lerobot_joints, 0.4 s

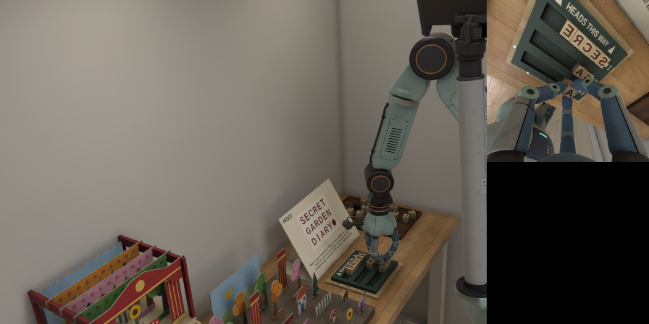R joints -40 25 134 -21 16 114, 250 219 61, 1 -2 -100, 59 -80 2, 16, tips 0 -12 146, 16 8 147, -16 8 147. Torso joints 287. Base. Camera -821 1017 943, 86 -33 -39, -40 -91 -10
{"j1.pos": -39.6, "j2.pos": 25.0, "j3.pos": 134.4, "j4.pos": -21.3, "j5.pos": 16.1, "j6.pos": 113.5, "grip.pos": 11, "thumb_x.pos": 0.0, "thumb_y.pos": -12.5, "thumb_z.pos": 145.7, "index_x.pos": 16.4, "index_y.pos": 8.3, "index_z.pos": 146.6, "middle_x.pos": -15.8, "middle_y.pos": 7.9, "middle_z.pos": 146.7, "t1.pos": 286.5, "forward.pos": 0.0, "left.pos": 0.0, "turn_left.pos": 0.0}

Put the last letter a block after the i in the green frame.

{"j1.pos": -42.4, "j2.pos": 25.2, "j3.pos": 135.5, "j4.pos": -22.3, "j5.pos": 14.9, "j6.pos": 123.0, "grip.pos": 1, "thumb_x.pos": 0.0, "thumb_y.pos": -10.4, "thumb_z.pos": 144.7, "index_x.pos": 10.4, "index_y.pos": 6.1, "index_z.pos": 144.4, "middle_x.pos": -9.8, "middle_y.pos": 5.4, "middle_z.pos": 144.1, "t1.pos": 286.5, "forward.pos": 0.0, "left.pos": 0.0, "turn_left.pos": 0.0}
